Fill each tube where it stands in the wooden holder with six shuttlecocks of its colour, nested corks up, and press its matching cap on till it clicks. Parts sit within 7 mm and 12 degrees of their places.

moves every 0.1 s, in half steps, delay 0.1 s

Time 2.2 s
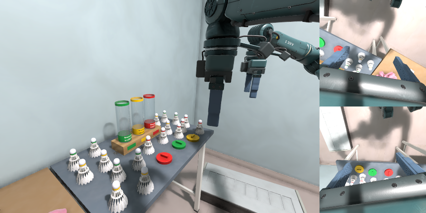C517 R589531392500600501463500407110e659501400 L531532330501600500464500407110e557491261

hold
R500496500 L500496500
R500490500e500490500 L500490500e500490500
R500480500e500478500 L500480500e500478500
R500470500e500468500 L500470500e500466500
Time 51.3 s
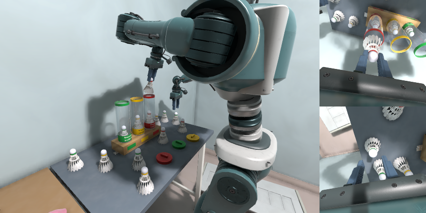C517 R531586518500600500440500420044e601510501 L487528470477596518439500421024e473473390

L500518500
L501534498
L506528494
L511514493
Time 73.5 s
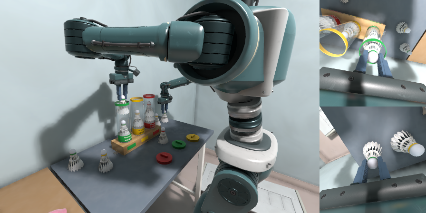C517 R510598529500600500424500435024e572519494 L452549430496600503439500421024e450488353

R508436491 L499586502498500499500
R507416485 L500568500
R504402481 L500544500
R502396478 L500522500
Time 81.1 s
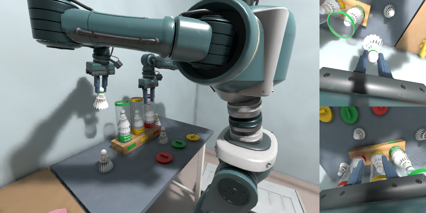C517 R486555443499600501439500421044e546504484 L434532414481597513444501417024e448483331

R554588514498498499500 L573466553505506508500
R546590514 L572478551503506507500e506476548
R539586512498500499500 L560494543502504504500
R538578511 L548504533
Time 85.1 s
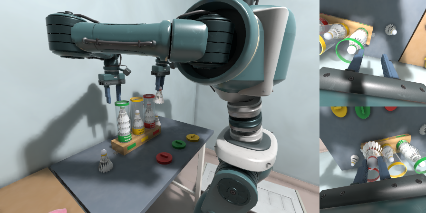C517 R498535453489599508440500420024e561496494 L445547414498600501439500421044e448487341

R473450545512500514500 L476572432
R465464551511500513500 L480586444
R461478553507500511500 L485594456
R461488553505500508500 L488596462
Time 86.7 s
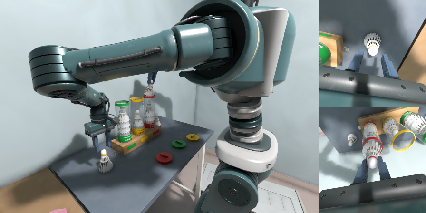C517 R486531472477596518440500420024e563492496 L438593390500600500439500420044e450506322

R510512492 L500530500
R503518499498500499500 L500518500
R492530505492500490500 L500510500
R484540511485500479500
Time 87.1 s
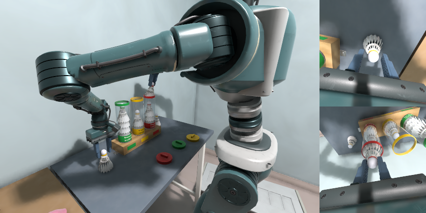C517 R487535471478596517440500420024e564494496 L438599390500600500439500420044e450508325

R480554514481500474500
R480564514481500474500 L500496500
R484568511486500480500 L500484500
R491564506493500489500 L500472500
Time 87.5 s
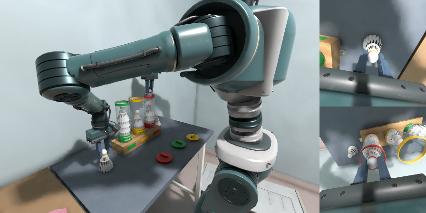C517 R483547473497600502440500420024e557498492 L438599390500600500439500420024e450508325

R496550502496500495500 L502452501
R500532500 L501434503
R500516500 L502418504
R500506500502500501510 L503408507
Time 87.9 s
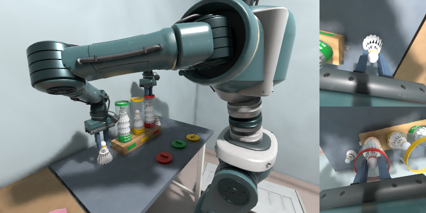C517 R482557474500600499440500420024e555503490 L438587390500600500439500420024e450504322

R500500500500500500507 L504404509
R500500500 L507404511
L510406515
R500498500 L512406519
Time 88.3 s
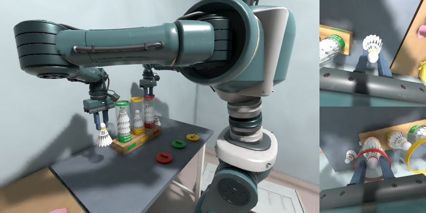C517 R482557474500600499440500420034e555504490 L439566392500600500439500421024e450496319

R500484500e502498501 L515408525500500500500e496460514
R500468500 L516410531503500502500e498456520
R500450500 L519414537504500505500e498462522
R501438505502500501513 L523418544505500508500
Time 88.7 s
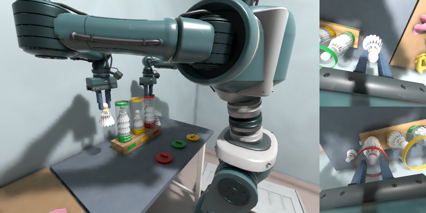C517 R482553474500600499440500420031e555503490 L442546398498600501439500421024e449488322

R508452526 L527424552506500509500
R514476550 L532432559508500510500
R519498572 L538444569509500512500
R524512584 L540454578509500512500
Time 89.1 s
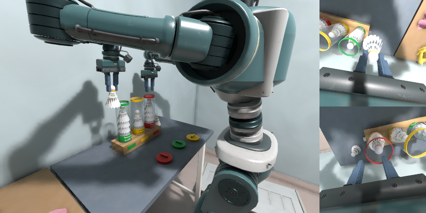C517 R484544481500600500440500420044e557498492 L449530410491599506439500421024e449481330

R524532587 L542468581509500512500
R523552582 L544478582510500511500
R519570570 L545490583510500511500
R516582559 L544496585508500510500
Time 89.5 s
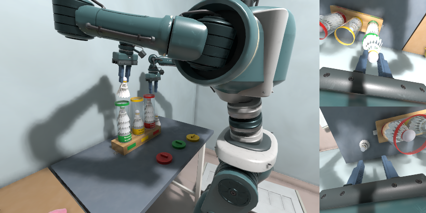C517 R490553499500600499440499420044e564500495 L458523428482598513439499420024e450476345

R513590548 L545504581506500509500
R509594538 L543508575506500506500e525492571
R506592529 L537510562
R504584521 L528512547
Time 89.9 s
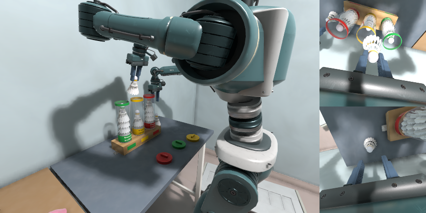C517 R492573509500600500440500420044e565508495 L468524445477596517440499420024e455474363

R503568511 L515518525
R501550505 L505520508
R499526502 L500514500
hold
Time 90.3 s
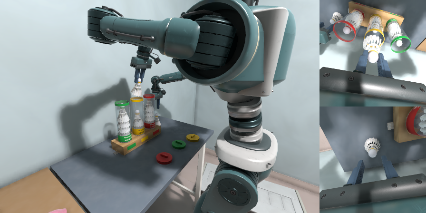C517 R493586512500600500440500420044e563514492 L471528450477596517440500420024e458476369

hold
hold
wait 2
L499500497
hold
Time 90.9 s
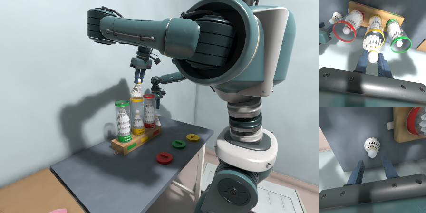C517 R493586512500600500440500420044e563515492 L471528450477596517439500420024e457476369

hold
hold
R505524499 L500514500502500501500
R509546496 L501528498
R505552496 L506524494
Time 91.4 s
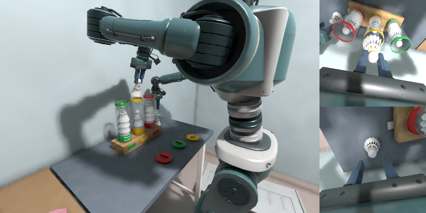C517 R493588512500600500440500420044e563515492 L471529449477596517439500420024e457476369

R501544498500502500477 L510514492
R500532500 L509512494
R500518500 L501518498498500499500
L492530505492500490500
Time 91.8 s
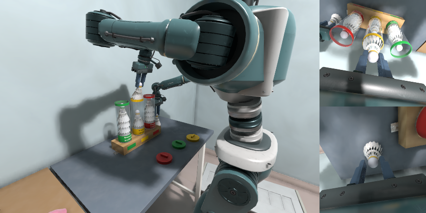C517 R494598511500600500439500421030e562520489 L472533448477596518440500420024e456478368

R500504500 L487540511485500482500
L480556514481500474500
R500502500500498500496 L480566514479500473500
R500494500 L484578511485500479500
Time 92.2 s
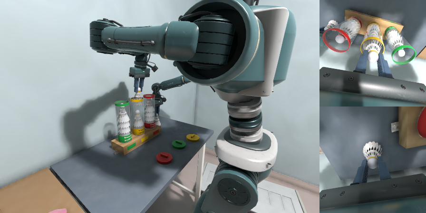C517 R494598511500600500439500421024e562520489 L470542450489599508440500420024e458484372

R500482500500500500500 L490584508493500489500
R500464500 L496578502498500496500
R501450498 L498562499
R501438498 L500540500
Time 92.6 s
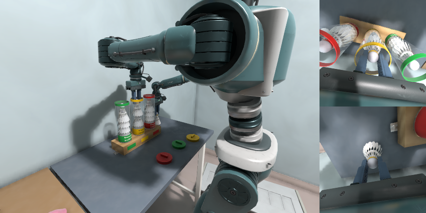C517 R494594511500600500439500420024e563518490 L467559451500600500440500420024e460495377

R501430498 L500522500
R498428496 L500510500
R499430495 L500504500500500500510
R497430493 L500502500500500500507
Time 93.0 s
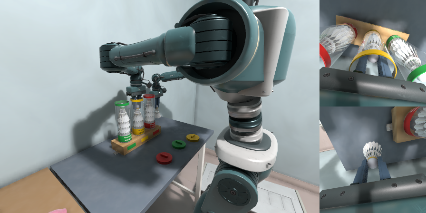C517 R494580511500600500439500420024e566512494 L467566451499600500440500420024e460498377

R497428493 L500500500
R496430491502500501500
R496430488 L500496500
R495430485502500504500 L500480500
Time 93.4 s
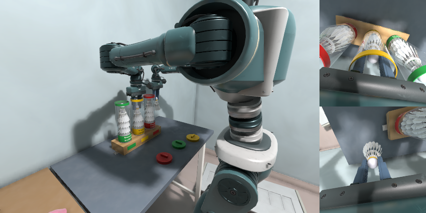C517 R493564509499600501439500420024e567505496 L467566451499600500440500420031e460498377

R493432484504500505500 L500460500
R493432481504500505500 L500434500
R490434478503500507500 L500418500
R489436472505500508500 L502428501
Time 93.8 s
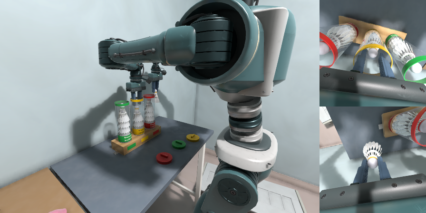C517 R492549506496600503439500420024e568499498 L467557451499600500440500420031e460494377

R486438468505500508500 L505452496498500499503
R482442464505500508500 L517472480
R481446458506500509500 L530488462500498500500
R481450451506500509500 L545504445
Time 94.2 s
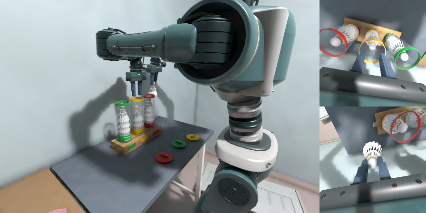C517 R489535499490599507439500421024e567493498 L469546450500600500439500420034e459488375

R480456448505500508500 L554520437500498500500
R478464444505500508500 L554540437500496500500
R475472441506500506500 L552558440500494500500
R474478438506500506500 L549570446e488524477
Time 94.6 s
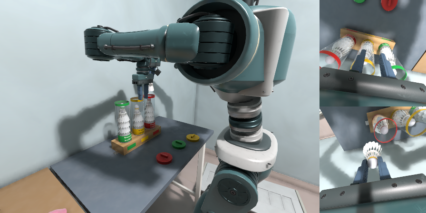C517 R484525487484598512439500421024e564489496 L480549437499600500441500419034e454489366

R474484435505500508500 L546576451499496497500
R476492436503500507500 L542580453
R474496435502500504500 L539582456500496500500
R474502435502500504500 L538584457
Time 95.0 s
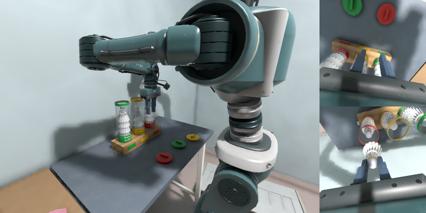C517 R478521474479597516439500421024e556487492 L490566425500600500444500417034e452496361

R475506433502500504500 L535586458500498500500
R477510437 L533586457500498500500
R478512440 L531584456500498500500
R481512451 L531578456500498500500
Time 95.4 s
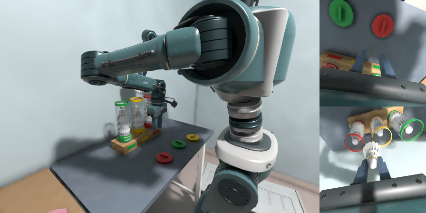C517 R472522459477596518439500421024e548486486 L498584416499600500446500416034e453507360

R485512463 L529570457
R494516480 L523554462
R500520493 L518536471
R500514500 L509518485
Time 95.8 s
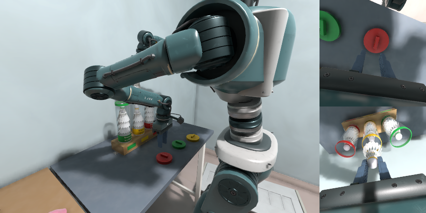C517 R469525451477596517439500421024e543487482 L504600407500600500446500416034e455516357

hold
hold
hold
R503514499
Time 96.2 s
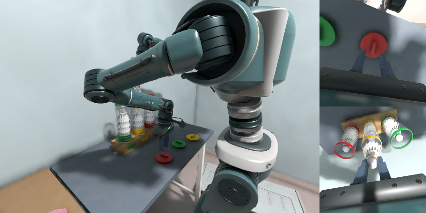C517 R469527451477596517439500421024e543488482 L505602405500600500446500416034e455518356

R504528498
R508524495
R511512493
R509512494
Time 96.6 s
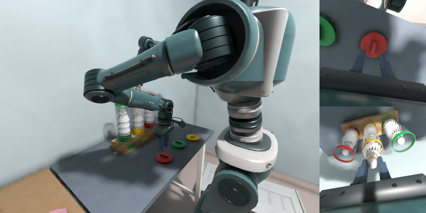C517 R470531450477596517439500421024e543490482 L505602405500600500447500416034e455518356

R503518499
R492530505492500490500
R485540510485500482500
R480552514482500475500
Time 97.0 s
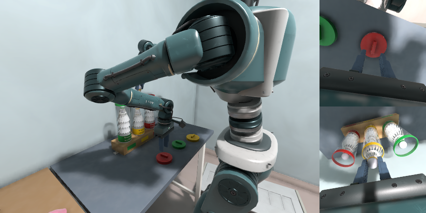C517 R470537450482597514439500421024e543493482 L505602405500600500446500416034e455518356

R479564515482500473500
R484568511485500479500
R490564505490500489500 L501504498
R496548502 L502520497
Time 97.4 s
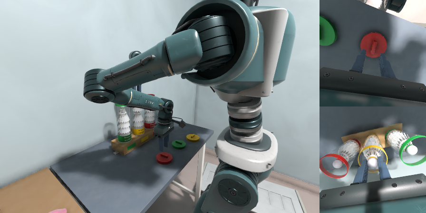C517 R466551453499600501439500421024e538499477 L505602405500600500446500416034e455518356

R499532502500500500500 L501538494
R499518502 L500546496
R498506499500500500510 L499544497501500498473
R500500500500500500507 L500532500
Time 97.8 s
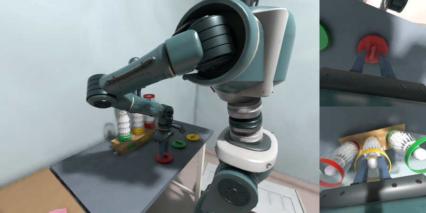C517 R466557453500600500439500421024e537503475 L505610404500600500447500416034e457521356

R500500500 L500518500500500500500
hold
R500498500
R500486500
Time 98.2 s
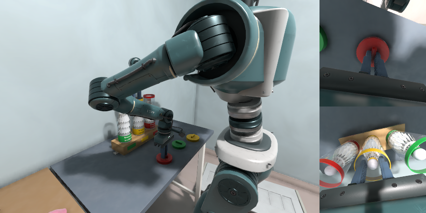C517 R466557453500600500439500421031e537503475 L506613404500600500446500416009e458524356

R500470500 L498500499
R500448500 L498490503500500500497
R503438502500500500513 L496474511
R523456512 L494448522
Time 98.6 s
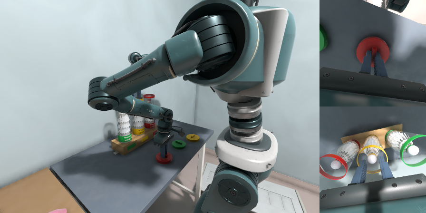C517 R466548453500600500439500421031e537499476 L505611404500600500446500416009e457523356

R547484523 L492428528
R566498533 L490414536
R578502538e569516556 L488404539
R586502540 L486400543
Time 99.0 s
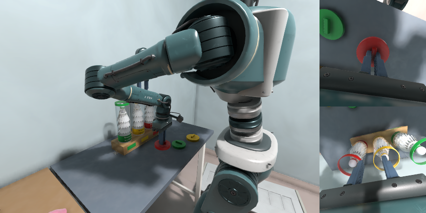C517 R477544459499600500439500421044e545497484 L503595411500600500446500416009e455515358

R591506543 L485400545
R591510546 L484404549
R590510545 L482404552500502500500
R589512542 L481406554
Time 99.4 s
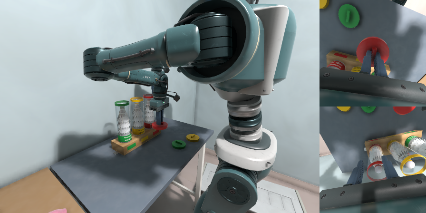C517 R497546468499600501439500421044e563500495 L500573421500600500446500416009e454503363

R589516542 L479410558500504500500
R588518544 L475416564
R586520543 L473422572500504500500
R586522543 L471430578500506500500
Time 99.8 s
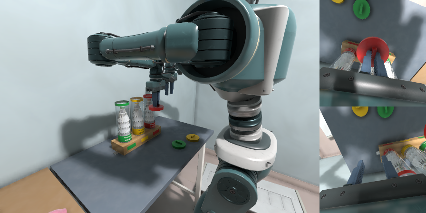C517 R516549478499600501439500421044e584501501 L495554435500600500444500417009e455492369

R586526543 L468438584500506500500
R586528543 L465452589500504500500
R585528542498498499500 L464466595500504500500
R579526539 L463480597
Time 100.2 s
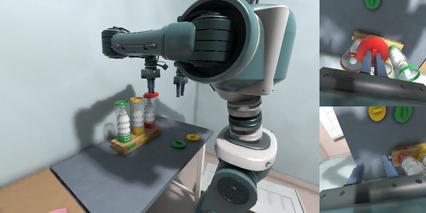C517 R536555487499600501439500421044e607501502 L487542454501600500441500420009e462486380

R572526536 L466492591
R557522530 L470502577501502503500
R541514520 L475510560
R522506511 L487518534
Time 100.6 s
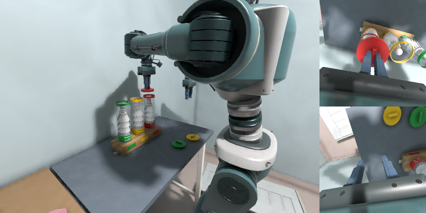C517 R550560494500600500440500420044e624498498 L481540472501600499439500421009e477486396

L494522510
R500500500 L497516501
hold
L500502500
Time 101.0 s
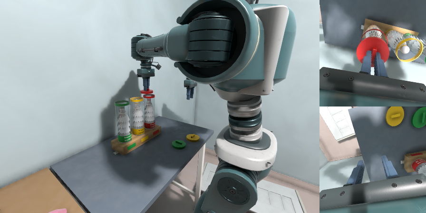C517 R552560495500600500440500420044e626498496 L480543475500600500439500421009e482488400

hold
hold
hold
L512506491
L522512483
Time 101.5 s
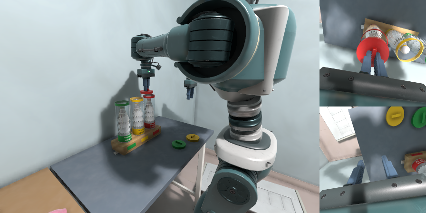C517 R552560495500600500440500420044e626498496 L480543475500600500439500421009e482488400

L518512485
L509510494
L503510499
L502508501
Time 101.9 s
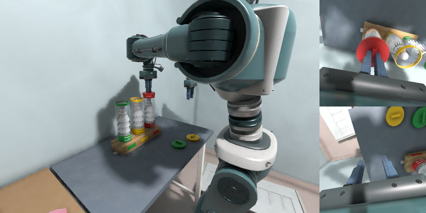C517 R552560495500600500440500420044e626498496 L483546472500600500439500421009e479489397

L500508500
L500508500
L500506500
L500504500500500500507
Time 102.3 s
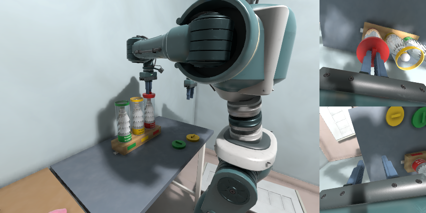C517 R552560495500600500440500420044e626498496 L483548472500600500439500421009e479490397

hold
L500502500
hold
hold
L500504500
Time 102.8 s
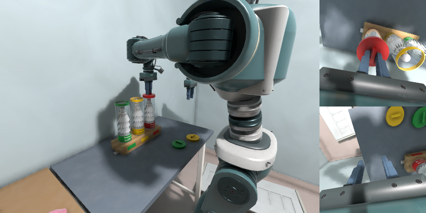C517 R552560495500600500440500420044e626498496 L483548472500600500439500421016e479490397

L500506500
L500508500
L500510500
hold
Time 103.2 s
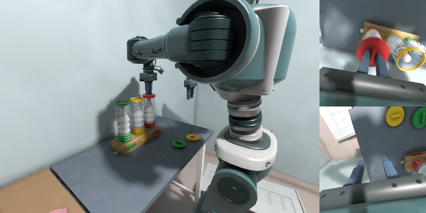C517 R552560495500600500440500420044e626497496 L483549472500600500439500421016e479491397

L500512500
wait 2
L500516500
L500522500
L498528499
L498534499
L498536499
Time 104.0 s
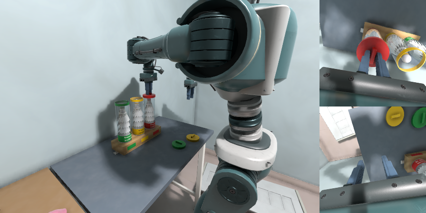C517 R552560495500600501440500420044e626497496 L483549472500600501439500421016e479491397

L498538499
hold
hold
L500530500
L500520500
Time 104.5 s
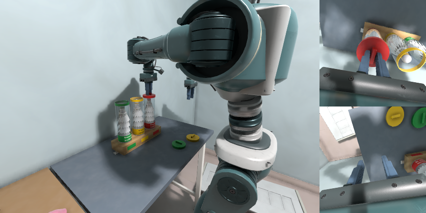C517 R552560495500600501440500420044e626497496 L483549472500600501439501421016e479491397

L498514499
L498510499
hold
hold
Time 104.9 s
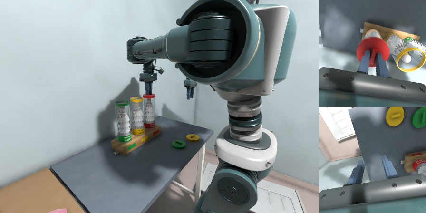C517 R552560495500600500440500420044e626498497 L483549472500600500439500421016e479491397

L500500500500500500506
L498488499500500500514
L498470499
L504460498500500500505
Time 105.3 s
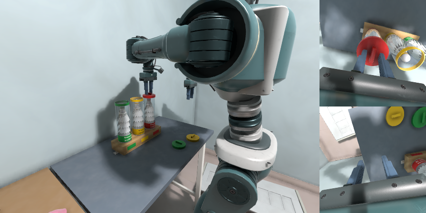C517 R552560495500600500440500420044e626498496 L483547472500600500439500421030e478490397

L521468485
L539486470
L552506457
L562524448
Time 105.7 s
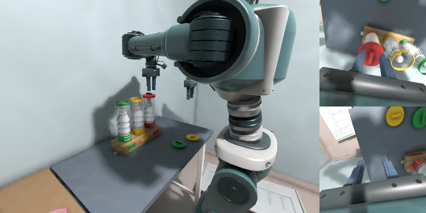C517 R552560495500600500440500420044e626498496 L489542468500600500439500421034e475487394

L564548448
L559564452
L555574456
L549580462
